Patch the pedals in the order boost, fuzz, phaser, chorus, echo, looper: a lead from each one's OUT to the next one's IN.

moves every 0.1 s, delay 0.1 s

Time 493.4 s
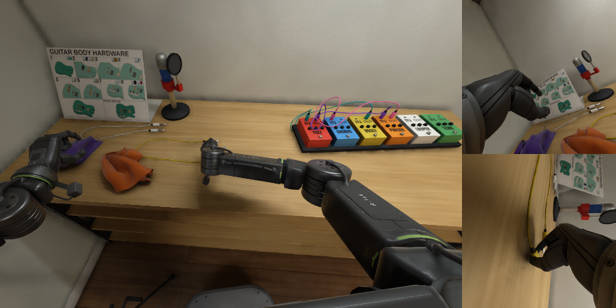C548 R484639366545572552427496568003t513528604i514549605m506537553r491535547l482535543e552594304 L399588331498563578522576439015t513480605i513441605m506463562r492466555l482467550e369562219 E494549

R501500499
hold
hold
R501487499t502518493i503483493r500501500
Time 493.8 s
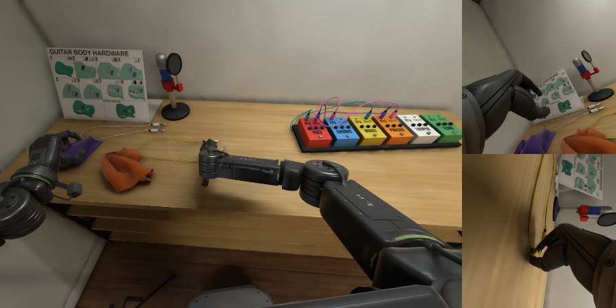C548 R484639366546571553427497568003t513528604i514549605m506537553r491535547l482535543e552594304 L399588331498563578522576439015t513480605i513441605m506463562r492466555l482467550e369562219 E494549

R502472500500501501500t503523491i504478490
R505452500501503505500t503523490e510482509
R509439501501506509500i503477489e514479510
R514433501501509514500e518479509
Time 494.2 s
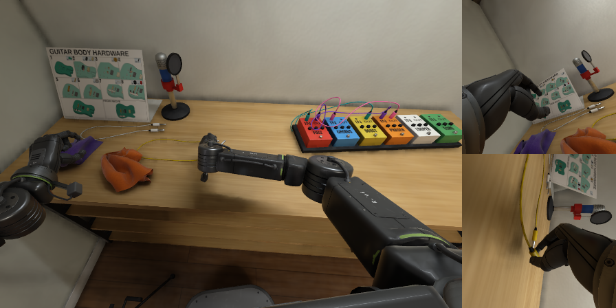C549 R485630366545572553428494569002t513529604i513549605m506537553r491536547l482535543e553592306 L399588331498563578522576439015t513480605i513441605m506463562r492466555l482467550e369562218 E494549

R516432502502511518500e522461515
R520434502502513520500e526439519
R523437503502514520500e528425518
R531441503501515521500e533434509
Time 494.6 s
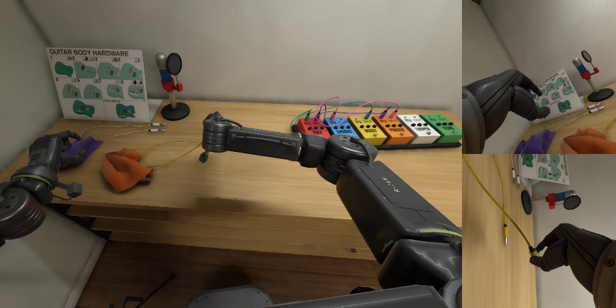C548 R489608367536579549440479577002t514529604i513549605m506537553r491536547l482535543e561580310 L399588331498563578522576439015t513480605i513441605m506463562r492466555l482467550e369562218 E494549

R538447504501515521500e537448500
R547455506501515521500e543465492
R554464507501514521500e546479486
R559473508501514521500e551491480
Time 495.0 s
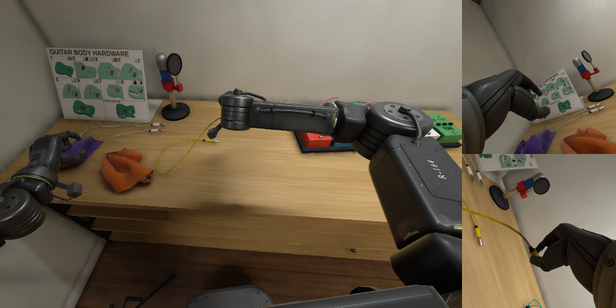C548 R502591369524586545460466585002t514529604i513549605m506537553r491536547l482535543e573561311 L399588331498563578522576439015t513480605i513441605m506463562r492466555l482467550e369562218 E494549

R563481508501514521500e552500475
R565488509501514521500e549506472
R566493509502514521500e547506469
R566498509502514521500
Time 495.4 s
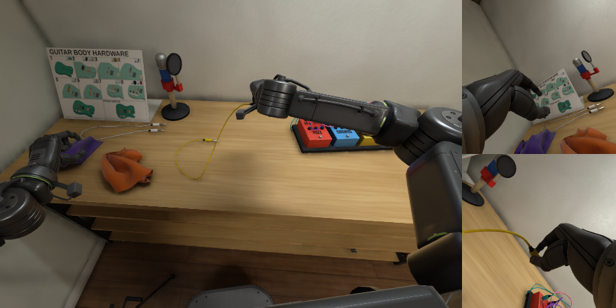C548 R521585372510589544484458589002t513529604i513549605m506537553r491536547l482535543e589559304 L399588331498563578522576439015t513480605i513441605m506463562r492466555l482467550e368562218 E494549

R566499510502514521500
R566500511501514521500
R565500512501514520500
R565500513502515520500e527501469
